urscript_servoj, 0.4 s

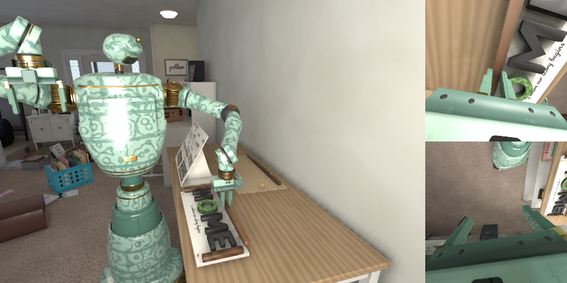R joints 127 58 -84 123 -110 137 -161, 331 -246 459, 0 -1 -100, 0 100 -1, 110. L joints 72 51 -92 86 -128 82 4, 481 327 57, -1 1 -100, -17 -99 -1, 17. Torso joints 368. Base. Camera 1157 -35 548, -87 39 -29, 41 91 -1
servoj([2.2090, 1.0143, -1.4682, 2.1429, -1.9125, 2.3872, -2.8132]) # right
rq_move(0) # right
servoj([1.2500, 0.8872, -1.6078, 1.4927, -2.2308, 1.4278, 0.0774]) # left
rq_move(215) # left
set_torso([0.368])
set_base([0.000, 0.000, 0.0000])

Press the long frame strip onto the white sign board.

servoj([1.2389, 0.8812, -1.6069, 1.4823, -2.2329, 1.4129, 0.0809]) # left
rq_move(255) # left
set_base([0.000, 0.000, -0.0001])
